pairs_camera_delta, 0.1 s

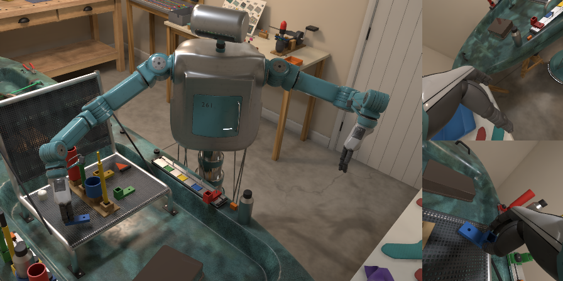R -484 255 1347, -3 85 53, 31 51 -80, 22, tips 14 25 124, 24 62 126, 6 63 125. L 495 60 1414, 13 67 73, 61 -64 48, 96, tips 15 12 123, 21 -106 124, 4 -106 125. Base. Camera 1066, 6 -83 -55

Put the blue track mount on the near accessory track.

R: position x=+14 y=-27 z=-14 rotation rx=+0.6 ry=-5.2 rz=-2.9 grip=-15 thumb thumb_x=+2 thumb_y=+16 thumb_z=-4 index index_x=-1 index_y=-8 index_z=-2 middle middle_x=+1 middle_y=-6 middle_z=-2 | L: position x=+0 y=+0 z=+0
